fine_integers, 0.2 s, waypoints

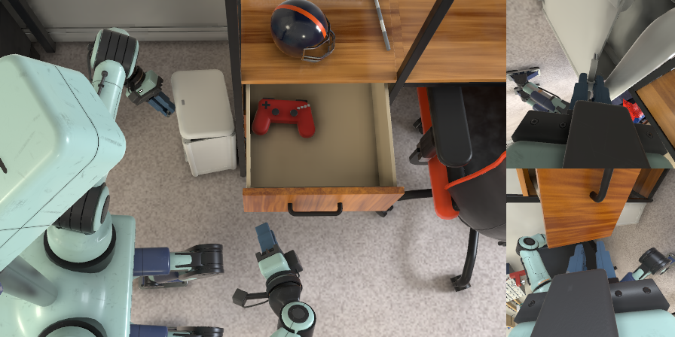R 319 118 680, -22 84 -50, 38 -40 -84, 20. L 49 544 368, 59 -35 -73, 81 24 54, 13. Camera 293 -83 1795, 0 30 -96, 100 -1 0
31944,11759,67966,-20218,-5456,-25,2012,4903,54383,36809,15822,18020,1729,1300

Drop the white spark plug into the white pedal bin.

31943,11737,67977,-20223,-5455,-50,2012,6239,54679,40536,15956,16827,2606,0
